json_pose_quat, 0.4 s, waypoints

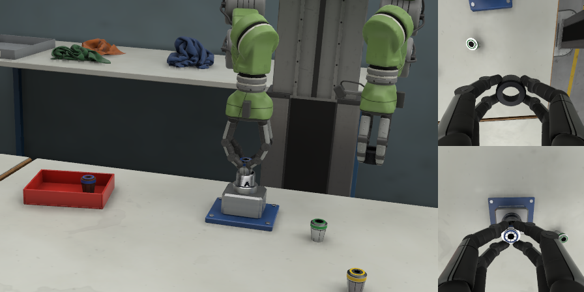R 534 -102 127, 0 0 -100, 0 100 0, 7, tips 19 -11 146, 18 12 146, -18 10 146, -18 -11 146. L 496 151 157, 0 0 -100, -99 12 0, 30, tips 18 23 146, 18 -23 146, -18 -24 146, -18 24 146. Base. Camera 1787 73 544, -94 -18 -30, -20 98 5
{"right": {"position": [0.534, -0.102, 0.127], "rotation": [0.002, 0.000, -1.000, 0.000], "gripper": 0.007, "thumb": [0.019, -0.011, 0.146], "index": [0.018, 0.012, 0.146], "middle": [-0.018, 0.010, 0.146], "ring": [-0.018, -0.011, 0.146]}, "left": {"position": [0.496, 0.151, 0.157], "rotation": [0.000, 0.665, -0.747, -0.001], "gripper": 0.030, "thumb": [0.018, 0.023, 0.146], "index": [0.018, -0.023, 0.146], "middle": [-0.018, -0.024, 0.146], "ring": [-0.018, 0.024, 0.146]}, "base": [0.000, 0.000, 0.000]}

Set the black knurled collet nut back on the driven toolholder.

{"right": {"position": [0.534, -0.102, 0.113], "rotation": [0.000, 0.000, -1.000, 0.000], "gripper": 0.000, "thumb": [0.018, -0.001, 0.141], "index": [0.018, -0.004, 0.138], "middle": [-0.018, -0.004, 0.139], "ring": [-0.018, 0.004, 0.139]}, "left": {"rotation": [0.002, 0.661, -0.750, -0.001], "gripper": 0.015, "thumb": [0.018, 0.007, 0.140], "index": [0.021, 0.000, 0.137], "middle": [-0.015, 0.000, 0.137], "ring": [-0.016, -0.002, 0.136]}}
